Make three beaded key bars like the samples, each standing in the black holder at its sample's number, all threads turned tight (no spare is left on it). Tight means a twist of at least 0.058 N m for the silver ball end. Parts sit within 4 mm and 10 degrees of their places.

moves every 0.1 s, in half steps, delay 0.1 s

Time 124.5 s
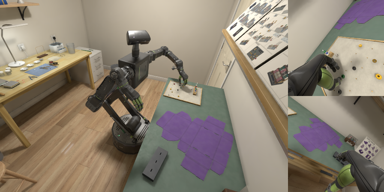C537 R488643421501600500590500456096t515488623i521606624m504606625r487607622l472604602e423655431 L608689567500600500432500573023t515472624i524434625m506434625r490460566l478461560e562634655

L504500499
hold
hold
hold
L502518502
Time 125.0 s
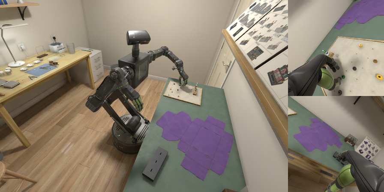C537 R488643421501600500590500456096t515488623i521606624m504606625r487607622l472604602e423655431 L608689567500600500432500573023t515472624i524434625m506434625r490460566l478461560e562634655

L502538502
L502544500
L504538501
L502530500
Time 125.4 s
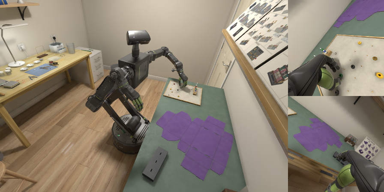C537 R488643421501600500590500456096t515488623i521606624m504606625r487607622l472604602e423655431 L609698567500600500432500573023t515472624i524434625m506434625r490460566l478461560e563635654

L500522500
L500510500
hold
hold
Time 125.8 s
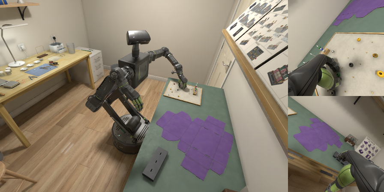C537 R488643421501600500590500456096t515488623i521606624m504606625r487607622l472604602e423655431 L609700567500600500432500573022t515472624i524434625m506434625r490460566l478461560e563636654

Lt500496500i500505500m500505500
hold
Li500505500m500505500
Lt500497500i500505500m500505500
Lt500496500i500505500m500505500
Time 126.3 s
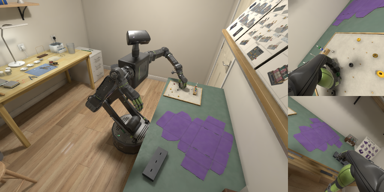C537 R488643421501600500590500456096t515488623i521606624m504606625r487607622l472604602e423655431 L609700567500600500432500573015t515469624i524439626m506440625r490460566l478461560e563636654

Li500506500m500505500
Lt500501500i500506499m500501499
Li499507499m500500499
Lt500496499i499502499m500503499
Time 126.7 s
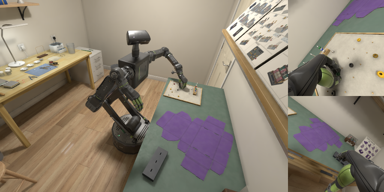C537 R488643421501600500590500456096t515488623i521606624m504606625r487607622l472604602e423655431 L609700567500600500432500573010t515469624i524445626m506443625r490460566l478461560e563636654

Lt501490498i499502499m500505499r500500497l501499498
hold
Lt501492498i499503499r500500497l501500497
Lr500500497l500500498
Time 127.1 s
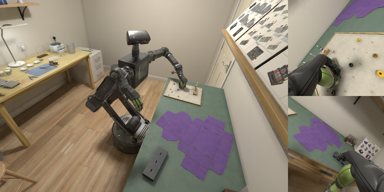C537 R488643421501600500590500456096t515488623i521606624m504606625r487607622l472604602e423655431 L609700567500600500432500573008t515467624i524444626m506444626r490460563l479460557e563636654

Lr500500497l500500498
Lr500500497l500500498
hold
Lr500499498l501499498
L500494500
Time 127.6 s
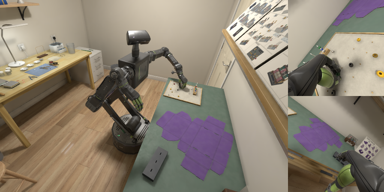C537 R488643421501600500590500456096t515488623i521606624m504606625r487607622l472604602e423655431 L609700567500600500432500573008t515467624i524445626m506444626r490460560l479460554e563636654

L502482500
L506466499t500492498m500504498r500499498l500499499
L515454495
Re500498500 L544450487e522486482
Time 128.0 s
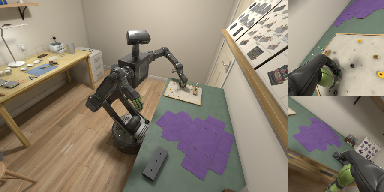C537 R488643421501600500590500456096t515488623i521606624m504606625r487607622l472604602e423655431 L610694567500600500432500573008t515467624i524444626m507444625r490459558l479459553e563635654

L572452479e540484468
L586452474
L588452472
L588450472
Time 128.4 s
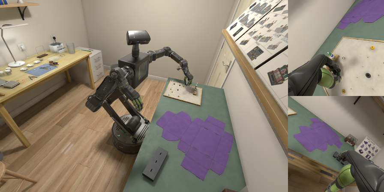C537 R488643421500600500590500456096t515488623i521606624m504606625r487607622l472604602e423655431 L625685562499600500432500573008t515467624i524444626m507444625r490458557l479458552e573632645

L586452474
L572462479
L555476483
L533494491
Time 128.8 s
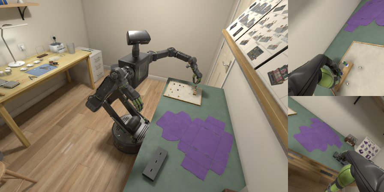C537 R489643420500600500590500456096t515488623i521606624m504606625r487607622l472604602e423655431 L643676556499600500432500573008t515467624i524444626m507444625r490458557l479458552e580631635

L513508497
hold
L500502502
hold
